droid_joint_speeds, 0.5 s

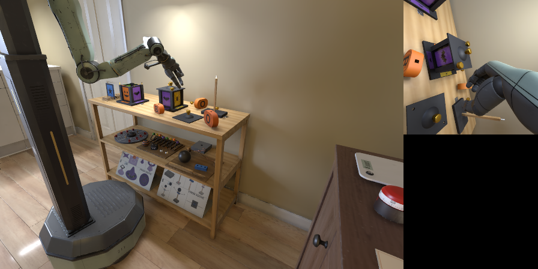R joints 39 2 116 33 -82 -84, 529 -223 969, 35 -36 -86, 76 66 3, 36, tips 19 29 149, 31 84 150, 8 83 150, -13 48 80. Torso joints 741. Base. Camera -275 -1096 1185, 69 59 -42, 66 -75 3

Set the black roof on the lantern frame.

[0.27, 0.18, -0.69, 0.23, 0.16, -0.63, 0.69, 0.000, 0.000, 0.000, 0.000, 0.000, 0.000, 0.000, 0.000, 0.000, 0.000, 0.000, 0.000, 0.000, 0.000, 0.000, 0.000]
